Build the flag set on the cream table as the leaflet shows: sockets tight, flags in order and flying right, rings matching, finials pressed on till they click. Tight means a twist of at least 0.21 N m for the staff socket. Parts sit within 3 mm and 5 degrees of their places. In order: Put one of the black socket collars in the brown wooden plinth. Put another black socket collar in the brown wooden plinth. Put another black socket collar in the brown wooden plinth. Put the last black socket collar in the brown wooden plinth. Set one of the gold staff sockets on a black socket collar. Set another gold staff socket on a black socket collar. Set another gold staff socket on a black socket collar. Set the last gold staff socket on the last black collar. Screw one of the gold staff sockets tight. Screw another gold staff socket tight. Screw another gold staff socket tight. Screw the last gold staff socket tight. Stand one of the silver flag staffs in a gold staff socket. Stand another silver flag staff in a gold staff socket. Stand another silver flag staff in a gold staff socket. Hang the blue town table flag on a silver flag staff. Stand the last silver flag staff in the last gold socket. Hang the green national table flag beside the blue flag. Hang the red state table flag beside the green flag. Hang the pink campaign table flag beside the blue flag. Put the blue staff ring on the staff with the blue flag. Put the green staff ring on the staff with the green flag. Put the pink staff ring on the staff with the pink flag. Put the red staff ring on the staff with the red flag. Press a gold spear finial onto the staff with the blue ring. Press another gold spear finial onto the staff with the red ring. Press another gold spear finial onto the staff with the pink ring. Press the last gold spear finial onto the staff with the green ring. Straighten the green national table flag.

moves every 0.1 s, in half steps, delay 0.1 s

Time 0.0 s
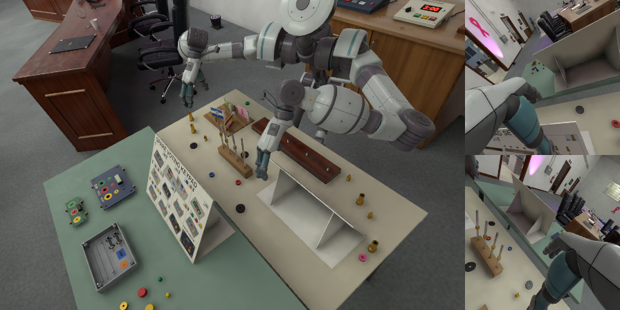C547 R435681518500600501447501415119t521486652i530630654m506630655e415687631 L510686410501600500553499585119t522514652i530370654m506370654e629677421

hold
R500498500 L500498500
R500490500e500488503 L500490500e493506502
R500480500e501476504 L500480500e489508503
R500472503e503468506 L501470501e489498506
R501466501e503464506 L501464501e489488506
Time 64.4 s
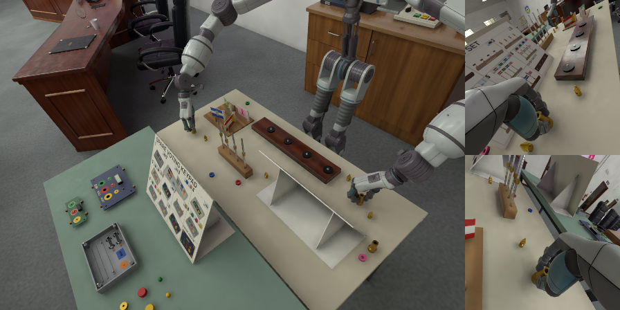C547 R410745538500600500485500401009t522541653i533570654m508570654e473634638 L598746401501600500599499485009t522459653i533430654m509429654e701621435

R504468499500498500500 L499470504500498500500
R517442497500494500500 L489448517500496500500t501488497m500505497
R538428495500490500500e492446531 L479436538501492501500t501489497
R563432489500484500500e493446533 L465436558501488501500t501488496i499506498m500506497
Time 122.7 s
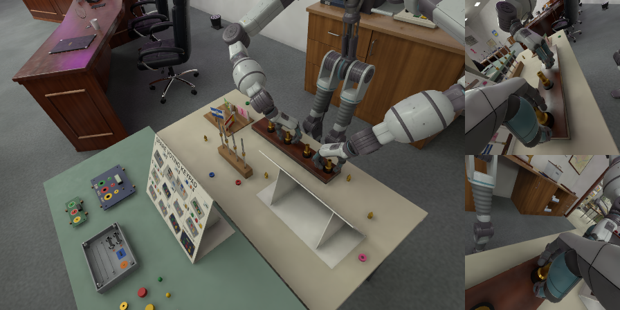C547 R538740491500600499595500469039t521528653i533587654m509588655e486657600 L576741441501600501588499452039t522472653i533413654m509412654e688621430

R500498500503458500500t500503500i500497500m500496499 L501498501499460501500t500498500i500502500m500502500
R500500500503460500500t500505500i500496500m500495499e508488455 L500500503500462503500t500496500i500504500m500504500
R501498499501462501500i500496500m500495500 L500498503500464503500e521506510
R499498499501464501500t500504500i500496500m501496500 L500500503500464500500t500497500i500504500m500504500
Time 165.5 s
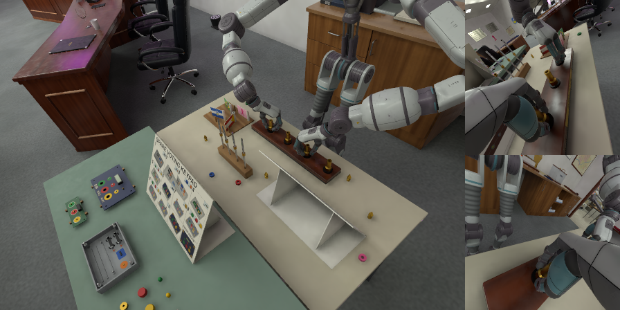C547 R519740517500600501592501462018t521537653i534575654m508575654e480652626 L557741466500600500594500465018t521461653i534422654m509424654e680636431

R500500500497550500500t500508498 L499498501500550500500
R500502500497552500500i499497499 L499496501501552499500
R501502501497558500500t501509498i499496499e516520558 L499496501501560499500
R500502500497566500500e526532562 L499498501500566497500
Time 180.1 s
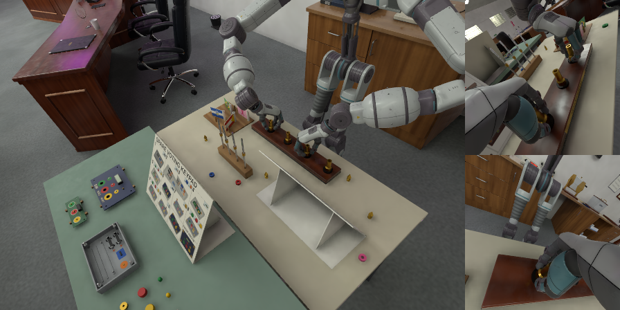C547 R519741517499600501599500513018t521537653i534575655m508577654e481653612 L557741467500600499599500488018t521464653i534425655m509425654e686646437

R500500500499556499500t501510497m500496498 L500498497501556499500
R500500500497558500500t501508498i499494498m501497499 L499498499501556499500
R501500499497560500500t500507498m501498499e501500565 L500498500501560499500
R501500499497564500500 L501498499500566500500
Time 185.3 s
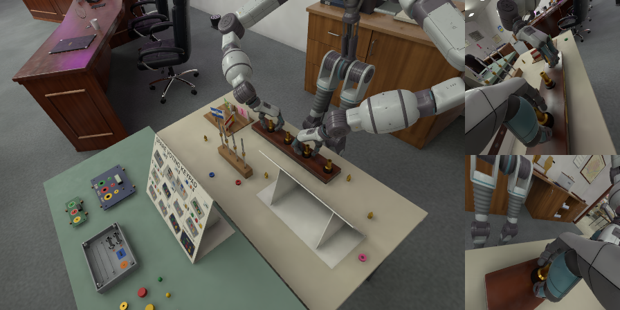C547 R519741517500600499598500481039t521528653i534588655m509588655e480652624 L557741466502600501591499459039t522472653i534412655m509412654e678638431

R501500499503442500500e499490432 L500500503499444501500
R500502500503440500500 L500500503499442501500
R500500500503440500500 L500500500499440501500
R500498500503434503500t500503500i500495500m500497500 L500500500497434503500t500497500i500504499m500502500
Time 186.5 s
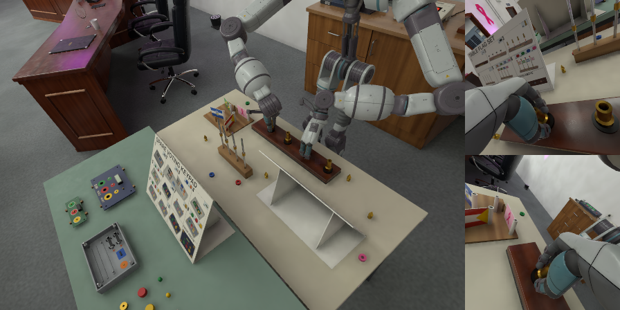C547 R520740517501600499522500598021t522535654i534576655m509577655e484643584 L557741466499600502544499590022t521465653i534422655m509423655e681676455

R499500499501530501500t501509498i499493499m499497498e499504510 L500500500497532497500t501496499i500501499m500501499
R499500499500552500500 L500500500499554499500t501491498i499503499m500502498
R501500499499574501500t501508498i499494498m500495498 L499500501499574501500t501488498i499505499m500503498
R501502501500588500500t501508498i498493498m500494498e490524565 L499498501501588501500t501487497i499506499m500505498
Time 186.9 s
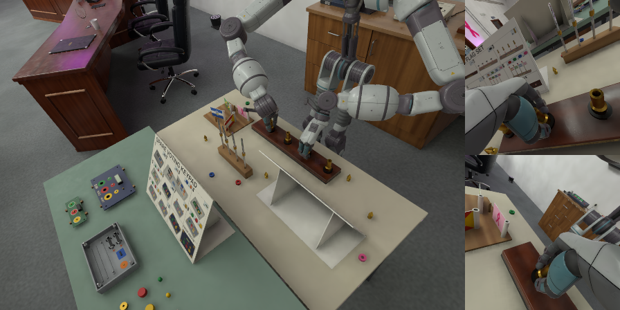C547 R519740517500600500547500588019t521537653i534575656m509578655e483643586 L557741466501600500566500575020t522464653i533423654m509424654e683672452

R500500500499594499500t501510498 L500498500501592501500t500489497
R499500499499590499500t501511497i498493498 L500498500501590501500
R500502500496580499500e490518579 L500498500503580503500
R500502500496570499500i499492497 L500498500503568503500t501490498
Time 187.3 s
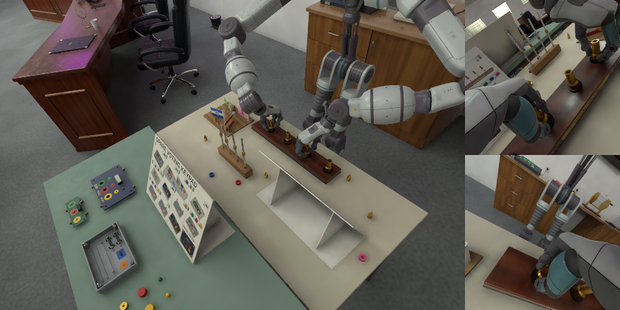C547 R519740517499600501591500541019t521537653i534575655m509577655e481649601 L557741466501600499598499519019t521463653i534423655m509424654e688654442

R501500499497564500500 L500498500503562500500
R501502499499560499500 L500498500503560500500
R499500499497556497500e495506562 L500498500503556500500
R500500500496554499500 L500498500503554500500
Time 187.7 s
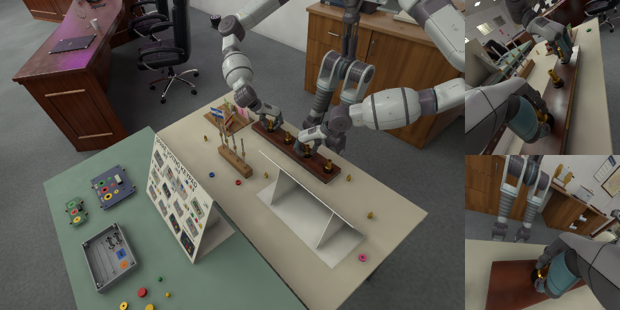C547 R520741517500600501600500496019t521536653i535575655m509577654e480651615 L557741466500600499597499474019t521463653i534423655m509424654e684643435

R500500500497554500500 L500498500501554499500
R500500500497558500500 L500498500500558500500
R500502500497560500500e501498559 L500498500500560500500
R500502500497562500500 L500498500501562499500
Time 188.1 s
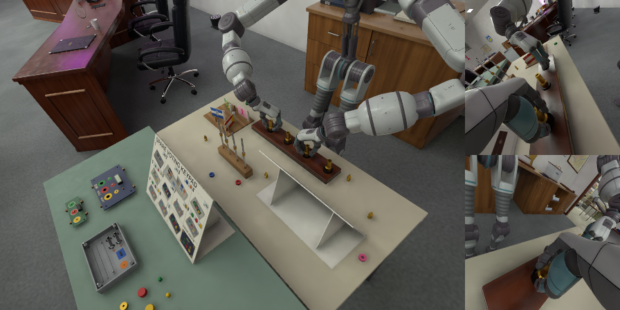C547 R519740517500600501590500456019t521536653i535575655m509577654e480652627 L557741466500600499578500438019t521463653i534423655m509424654e677639431

R499502499499566501500 L500498500501566499500
R500502500499570501500e521526568 L501498501501570499500e442516494
R500502500497572500500 L501498501499572499500
R500502500497570500500e532540559 L501498501499570499500
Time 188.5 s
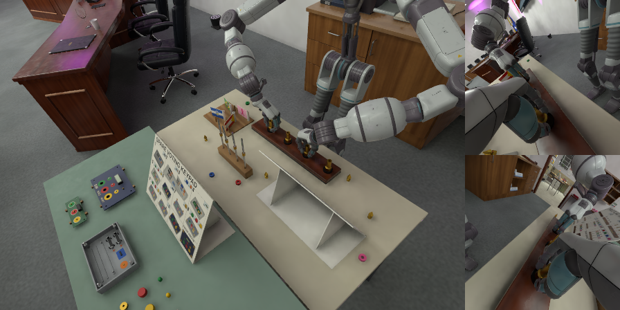C547 R520740517500600501558501419019t521536653i535574655m509576654e481653639 L557741466499600500540500408019t521463653i534423655m509424654e667643431

R500500500497568503500 L500498500500568497500
R500502500497572503500 L500498500500570497500
R500502500499576501500 L501500501497574497500e425508500
R500502500499580501500 L501500501497578497500t500490497m499504498
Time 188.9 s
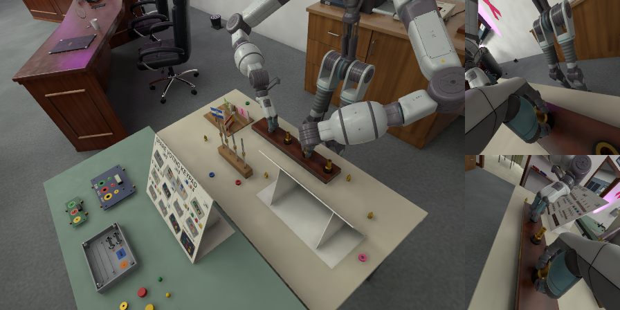C547 R520740517501600500510500401019t521536653i535574655m509576654e489663650 L557741466499600501489501401019t521463653i533423655m509424654e654646431

R500502500500586503500 L500500500497586497500t500489497m499505498
R501500499499594504500 L500500500499592499500t501489497e417498505
R501500499499596504500 L500498500497594497500
R501500499501596504500 L500498500496594499500m500504499
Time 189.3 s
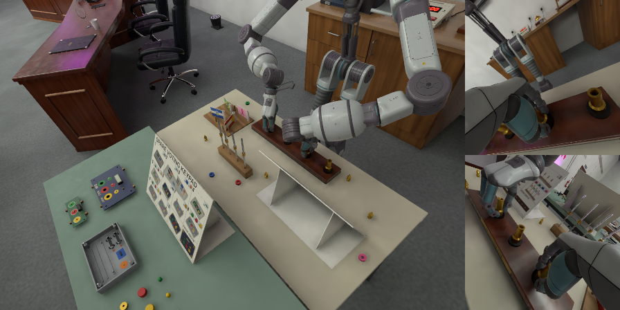C547 R519740517501600500448500414019t521536653i534574655m509576654e504681653 L557741466499600501431500427019t521464653i533424655m508425654e638647431

R501500499503596503500e590586431 L501500501496596499500
R501500499501592504500 L501500501496590499500
R503500500501574504500e567554428 L500500500496572499500e460482501
R503500500503552503500t503512497i498495498 L500500500497550500500e467474496
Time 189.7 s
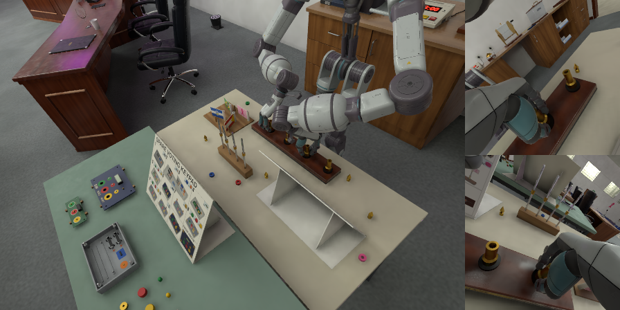C547 R519741517501600498406501465019t520536653i534574654m509576654e523698642 L557741466500600501401500485019t521464653i533424655m508425654e626645432

R503500500504526501500 L500500500499524499500
hold
L500500500500500500500
hold
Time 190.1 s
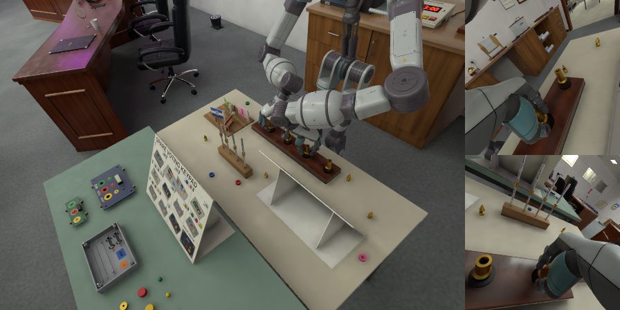C547 R519741517500600500402500481019t521536653i534575655m509577654e529703635 L557741466500600500400500501019t521464653i533424655m508425654e622642432

hold
hold
R501498499500496500500t502510498i499494499 L500500500500496500500t499490498m500503499
R500498500500490500500t501504499i500497499m500498499 L500500500500490500500t500496499i500502499m500501499
R500500500500480500500t500499500i500500499m500500499 L500498500500480500500t500501500i500499500m500499500
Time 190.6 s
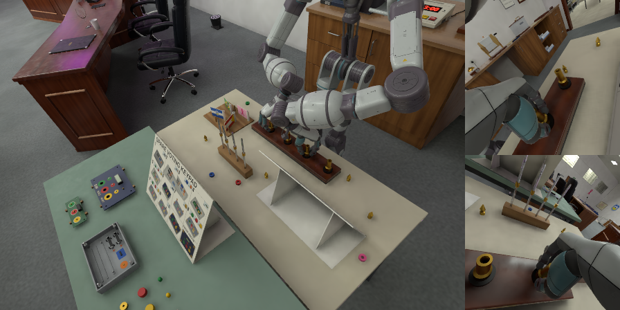C547 R519741517500600500402500480019t521536653i534575655m509577655e528702635 L557741466500600500400500500019t521464653i533424655m508425654e622642432

R500500500500468500500i500501500m500501500 L500498500500470500500
R500500500500450500500t500499500e453464543 L500500500500454500500t501501500i500499500
R499500501500434500500t500499500i500501500m500501500 L500500500500438500500i500499500m500499500
R499500501500418497500t500498500i500502500m500502500e422430563 L499500499500420500500t500502500i500498500m500498500e544506495
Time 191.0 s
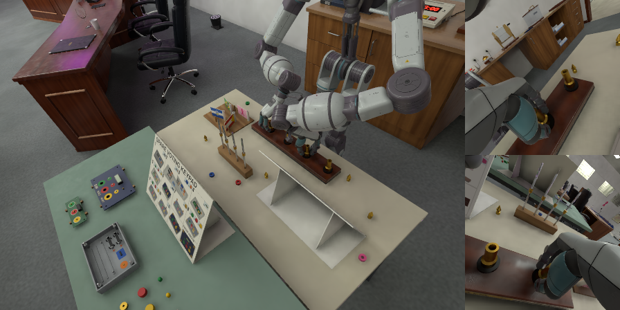C547 R519741516499600501409500458022t522535653i534577655m509578655e522698641 L557741466500600500402500478022t521466653i534422655m508423655e624644432

R499500501500406497500t500494500i500507500m500508500 L500500500501408501500t500506500i500493500m500492500
R499500501500398497500t500492500i500510500m500510500 L500498497501404501500t500509500i500491500m500490500
R500500503499398496500t500495500m500507500e409398534 L503500497501404501500t500505500e579502490
R496498501499406496500 L501500496503410503500t500501500
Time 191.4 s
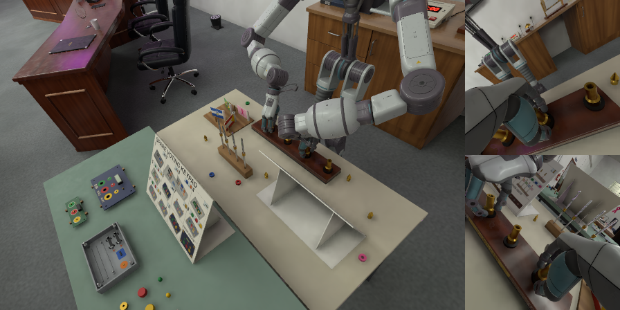C547 R520741517498600502455501411035t522529653i534583655m509586654e505682651 L557741467501600499434500425035t521471653i534416655m508416655e635645431

R496498501499414496500t500501500 L500498497503416503500
R499500501500420494500 L500500500503422503500e576492496
R497498500500426494500 L501500499503428503500t500499500m501500500
R496498499500430494500 L501498499503432503500
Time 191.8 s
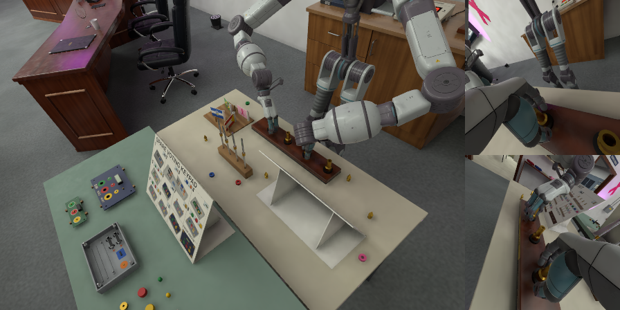C547 R520741517498600500518501402039t522528653i534587655m509588655e489664650 L557741466501600499490499400040t521472653i534412655m508412655e650645430

R497500500501430496500 L503500500501434501500
R499498499501430496500 L500498500500434503500e565480499
R499498499503430497500 L500498500500432503500
R499498499503430497500 L501500499501432504500
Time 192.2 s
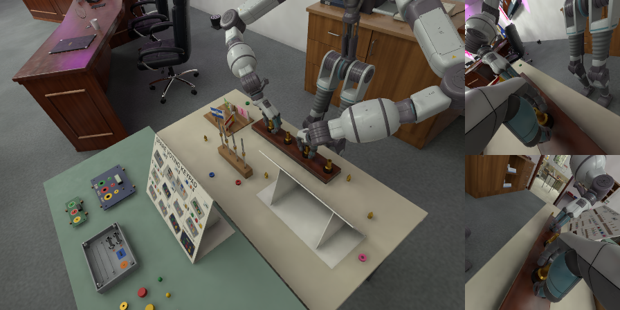C547 R519741517499600499564500423039t522528653i534587655m509588655e481653640 L557741466502600500539499408039t521472653i534412655m509413655e664642430

R500498500503430497500 L503500500501434504500
R501498499501432499500 L503500500500436503500e554492508
R500498497501436499500 L500498503500438503500e554510516
R499500499503438500500 L500500503500442503500e556528526
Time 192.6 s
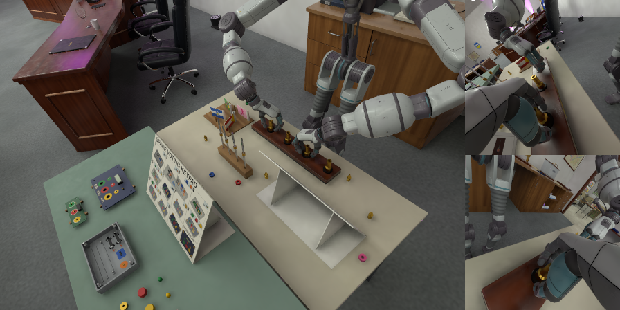C547 R519740517500600499593500463039t522528653i534587655m509588655e480653628 L557741466502600500577499437039t521472653i534412655m509413655e675639431

R499498499503440500500 L501498501500444503500e550532529
R500498500503440500500 L503500500499444501500
R501502501504440501500e502488429 L501500501499444501500
R499500499504440501500 L499498501497442503500
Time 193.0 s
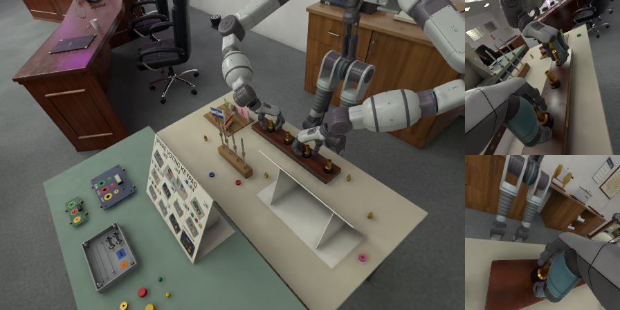C547 R519740517501600499600499506039t522528653i534587655m509588655e480652615 L557741466502600501597499474039t521472653i534412655m509413655e684645436

R499498499503438500500t500501500i500498500m500498500 L499498501499440501500t500499500i500502500m500502500
R501500499501426501500t500504500i500495500m500495500e509484425 L501502501499430501500t500495500i500506500m500505500
R500500500503414503500i500495500m500495500 L500500500497418500500m500505500
R501498499503406503500t500504500i500495500m500495500 L500500500497410500500t500496500i500506500m500505500
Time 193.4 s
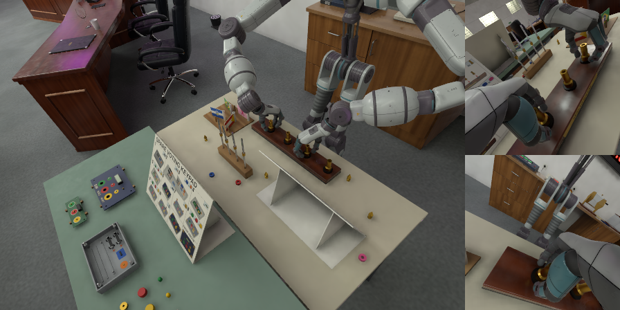C547 R519741517501600498586500551036t522529653i534585655m509586655e481649601 L557741466501600502598499519035t521470653i534415655m509415655e689654442

R500500497503402503500t500503500i500495500m500495500e514472419 L499500501497406500500t500496500i500506500m500505500
R499498499503412503500t499503500i500495500m500495500 L499500501497416500500t500496500i500506500m500505500
R499498499504430501500t499503500i499494500m500495500 L499498501496432499500t500496500i500506500m500505500
R500500500504460501500t500504500i499494500m500499500 L500500500496460499500t500501500i500501500m500506500
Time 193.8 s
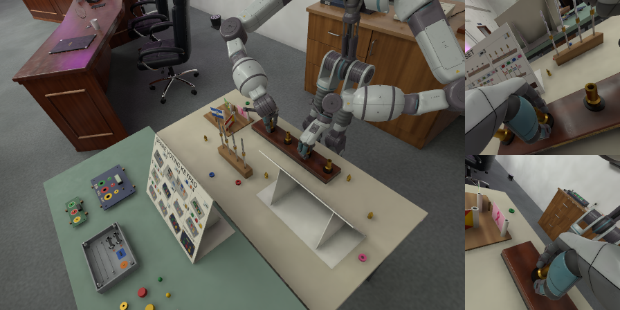C547 R519740516501600499535501594025t522534653i534579655m509580655e484644586 L557741466499600503567499575023t521465653i534422655m509421655e687673455

R500500500501490501500t500504501i500499500m500501500 L500500500496490499500t500499500i500503500m500501500
R500500500500520503500t501500500i500498499m500498499 L500500500496520499500t501494499i499504499m499502499
R500500500500542500500t501504498i499496498m500495498e495510520 L499500501499544499500t501489498i499506498m499502498
R500502500500564500500t501508497i499493498m500493498 L500500500499566499500t501489497i499506498m500504498
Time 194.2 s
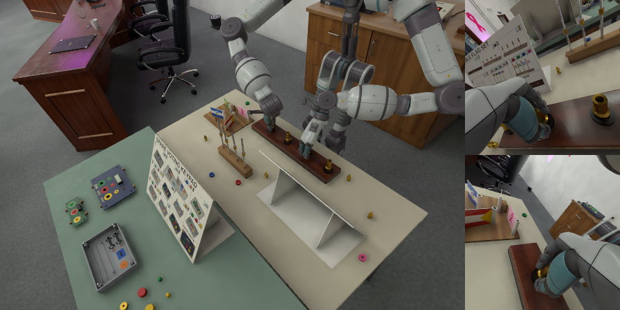C547 R519740517500600500524500597021t521536654i534576655m509579655e484643584 L557741466499600500558500582021t521465654i534424656m509424655e685678459

R500500500500584500500t501512497m500494498 L500500500500584500500t500489497i499506498m500504498
R500500500499590499500t501510498i499493498e488524569 L500498500501590501500t500489497i499507498e520396433
R499500499499588499500 L500498500501588501500m500505498
R499500499497582500500 L500498500503580503500
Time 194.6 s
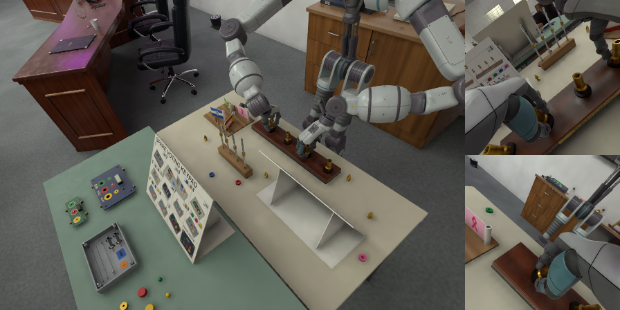C547 R520741517500600501571500570019t521537653i534575655m509577654e482648594 L557741466501600499592499539018t521463653i534424655m509424654e690661447

R500500500497572500500e491514572 L500498500503570503500
R500500500496564499500 L500498500503564500500
R499500499497560497500 L500496500503560500500
R499500499499558499500 L500496500503558500500
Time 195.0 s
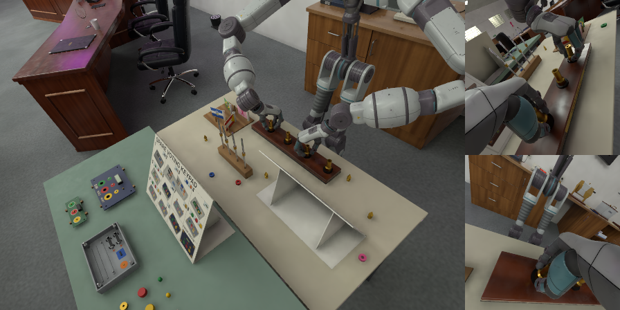C547 R519740517499600501597501523019t521537653i534575655m509577654e481651609 L557741466501600499599499486018t521463653i535425655m509424654e686647438

R500500500497558500500e495504562 L500498500501556501500
R500500500497558500500 L500498500501556501500
R500500500497560500500 L500496500501562499500
R500502500497566500500 L500498500501568499500
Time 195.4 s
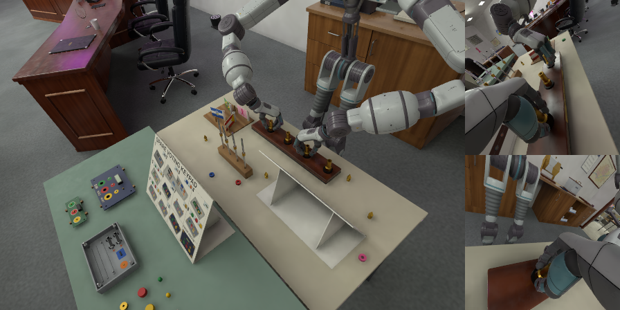C547 R519740517500600501598501481019t522537653i534575655m509577654e480652621 L557741466500600499585500448018t521463653i535424655m509424654e680642433

R499502499497570500500e501498571 L499498499501572499500
R500500500497574500500 L500498500501574499500
R500500500497576500500e515516573 L500498500500574497500
R500502500497574500500e529536573 L500498500499574499500
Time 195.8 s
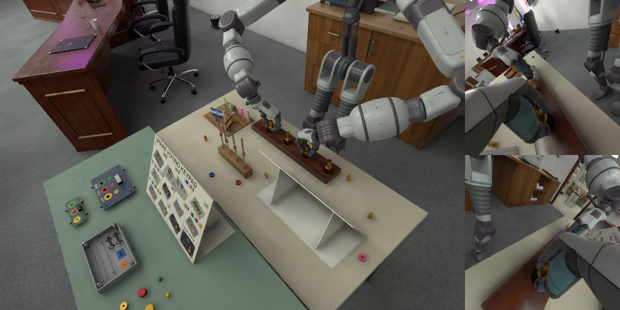C547 R519740517500600501577501436019t522537653i534575655m509576654e480652635 L557741466499600500548500412018t520463653i535424655m509424655e670646433

R499502501496572501500 L500498500499572499500
R500500500497570503500 L500498500500568497500t502490498
R500502500499572501500 L500498500499570496500t502491498m500505498
R499502499499574501500 L500498500497574497500t502493498i498506498m500504498e425504500
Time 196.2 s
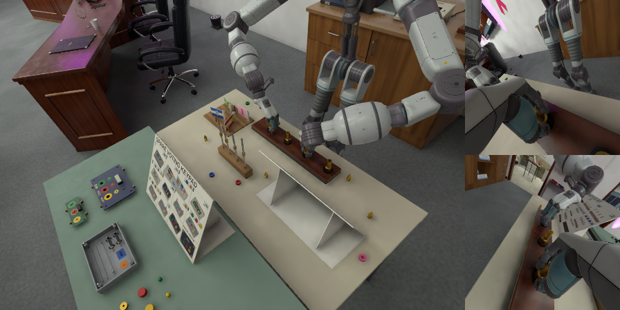C547 R519740517500600501533501406019t522536653i534575655m509576654e486659647 L557741466499600501497501400018t521463653i535425655m509424654e656650433

R500502500497580503500 L500498500497578497500
R500502500499588504500 L500500500497586497500t499491498
R501502499499594504500 L500500500499592499500t499490498i499507498
R500500497500596503500 L500500500499594499500t498488497m500504499e428492502
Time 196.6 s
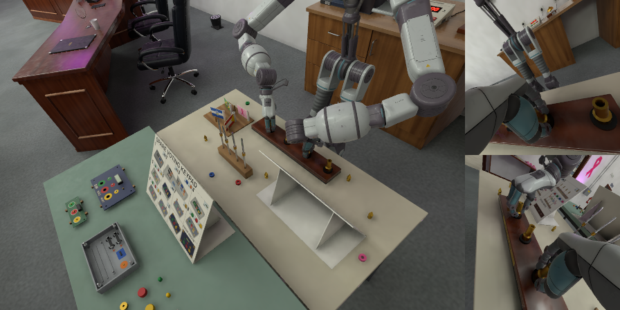C547 R520740517501600500476501403019t521536653i534574654m509577654e499675653 L557741466499600500443500418019t524464653i534425655m509424654e641651433

R499500499500598503500t503512497i499495499 L499502501496594499500t497488497
R500500500501598504500 L497502503496596499500t495488497
R503500500501590504500t506512497e587574425 L499500501496590499500e450476499
R504500499504574504500 L499502501497574500500e452456492
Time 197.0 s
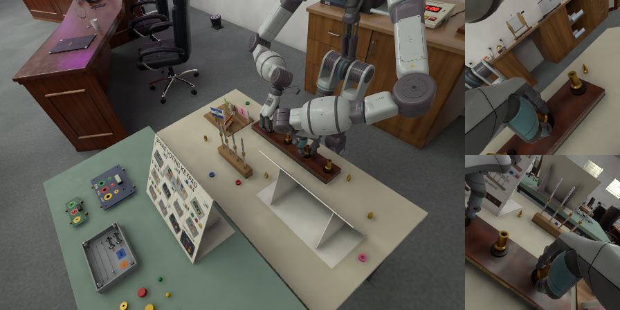C547 R519740517502600499419501442018t518536653i534574655m509575654e518694646 L557741466500600501404500473018t524464653i534425655m509425654e628649433

R503502497504552504500 L500502500497550500500t498490497m500502499e462452491
R501502499503526503500 L500500500499524499500t498492498i499506498
hold
Lt498490497i499506498m500503499
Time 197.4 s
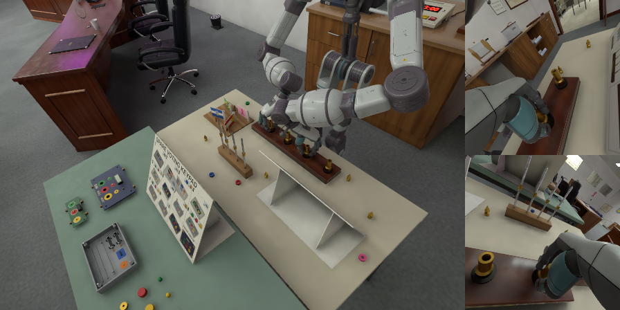C547 R519740516500600499403500477018t520536653i534573655m509577654e529702636 L557741466500600500401500512019t522464653i534425655m509425654e621641432

Lt498489497i499507498
Rt503507499i499497499m500497499 Lt499493498i499504498m500502499
Rt500501500i500499500m500499500 Lt500499500i500501500m500501500e494490497
R500502500501496499500t500499500i500501500m500501500 L500500500500496500500t500501500i500499500m500499500e491484494
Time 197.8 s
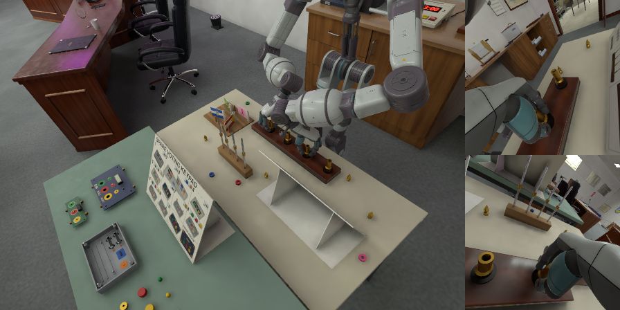C547 R519740516500600500403500477018t520536653i534573655m509577654e528702636 L557741466500600500401500512019t522464653i534424655m509425654e621642432

R500502500501488499500 L499500501500488500500e491484494
R501502501500480500500t500499500i500501500m500501500 L500500500500480500500t499501500i500499500m500499500
R499500501500468500500i500501500m500501500 L499500499500470500500t500501500i500499500m500498500e507498498
R500500500500452500500t500496500i500504500m500504500 L500500500501454501500t500504500i500496500m500495500
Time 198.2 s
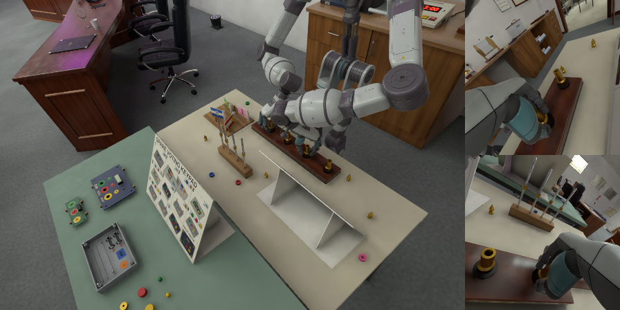C547 R519741517500600500405500469022t520535653i535575655m509578655e526701638 L557741466500600499400500504022t522466653i534423655m509423654e620639431

R500498500500432500500t501493500i500510499m500508500 L499498499501432501500t500507500i499491500m500491500
R500500500499418499500i499510499m500506500e423432562 L500500500503418500500t500504500m500493500e541512495
R497500500499412499500t501498500i499506500 L501500499503412500500t500501500i500496500
R497498500500412497500t501501500 L499500499503412500500t500499500e565518496
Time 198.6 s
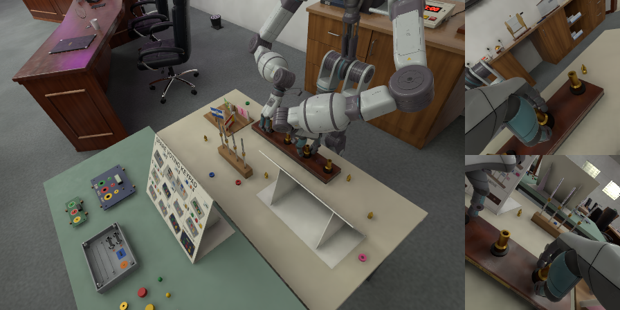C547 R520741516499600501428500430036t521529653i534584654m509585655e515691648 L557741466500600499409500459036t522471653i533415655m509415654e625641431

R499498501499412496500 L501500499503412500500t500499500
R499498501499418496500e422410514 L503500497501416501500
R499498501499432496500t500501500 L501500496501432501500
R497496500496452496500t500502500i500497500m500497500 L500500497504452501500t500496500i500505500m500502501
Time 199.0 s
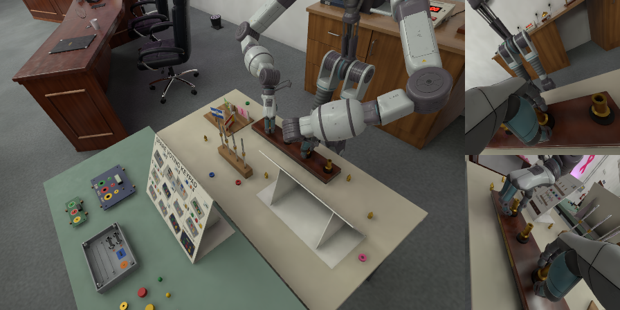C547 R520741517498600501483501401036t521529653i534586655m509586655e498674653 L557741466501600499450500413036t522470653i534414655m509414654e639643430

R499500501491476494500t500504500i500495500m500495500 L501502499510476498500t500494500m500504501
R499500501489492495500t500504500 L500500500513492498500t500497499i500503499m500501499
R500500503491500497500t500500501i500499500m500499500 Lt500490498i499506498m500505498
Rt500504499i500497499m500497499 Lt499499500i500501500m500502500
